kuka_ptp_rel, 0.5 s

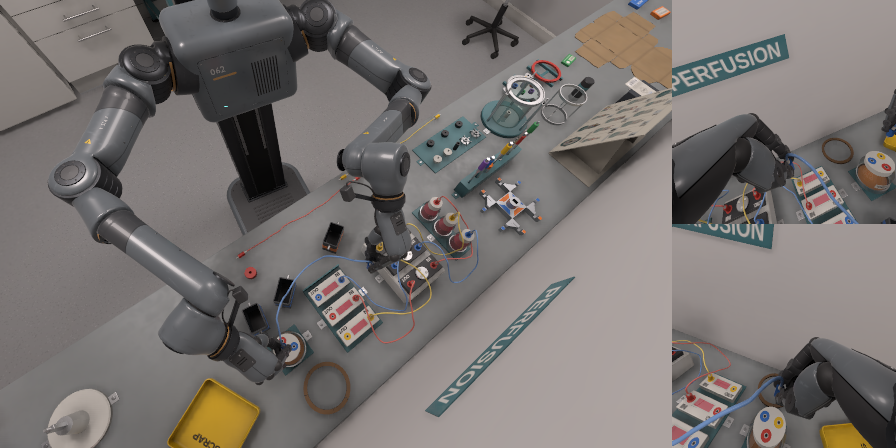R joints 73 58 -65 73 97 -48 24, 750 -197 1040, -6 41 -91, 99 17 1, 0, tips 13 37 123, 24 55 126, 6 44 121, -14 43 56. L joints 67 45 -47 98 52 -76 76, 688 52 1120, 6 -36 -93, -99 -17 0, 0, tips 17 -40 123, 24 -59 127, 6 -31 113, -14 -43 56. Torso joints 665. Base. Camera 809 -144 1780, -33 23 -92, 47 88 6

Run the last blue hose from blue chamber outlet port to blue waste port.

R: PTP_REL {A1 -4.23, A2 -3.69, A3 -2.79, A4 -3.75, A5 0.04, A6 6.37, A7 -3.52}
L: PTP_REL {A1 -5.45, A2 -0.53, A3 -4.38, A4 -0.11, A5 -5.87, A6 6.26, A7 2.40}
SET_torso({t1 -1.7})
